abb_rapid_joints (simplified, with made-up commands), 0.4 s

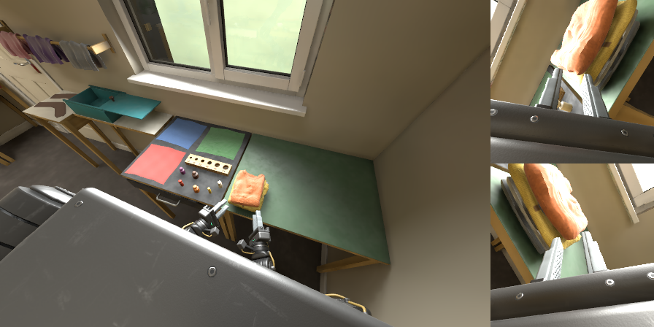R joints 12 3 -104 70 72 -12 -43, 372 76 99, 90 42 -12, 24 -24 94, 28. L joints 4 40 -92 95 70 -3 -34, 364 229 100, 94 -28 -19, -27 -29 -92, 28. Torso joints 934. Base. Head 22 53. Camera 118 28 821, 56 23 -80, 38 -93 0
T_ROB_R: MoveAbsJ [12.1,2.5,-104.0,70.0,72.2,-11.6,-43.4], v10, fine, tool0;
T_ROB_R: g_MoveTo 28.3;
T_ROB_L: MoveAbsJ [4.4,40.4,-92.4,95.2,70.1,-3.1,-34.5], v10, fine, tool0;
T_ROB_L: g_MoveTo 27.8;
Set_torso [933.6];
Set_base [0.0,0.0,0.0];
Set_head [22.0,53.0];

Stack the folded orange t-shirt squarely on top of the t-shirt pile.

T_ROB_R: MoveAbsJ [12.4,4.4,-103.1,74.3,70.7,-13.0,-45.2], v50, fine, tool0;
T_ROB_R: g_MoveTo 50.3;
T_ROB_L: MoveAbsJ [4.5,41.4,-92.6,97.2,69.9,-4.0,-35.5], v20, fine, tool0;
T_ROB_L: g_MoveTo 49.8;
Set_head [21.9,53.0];
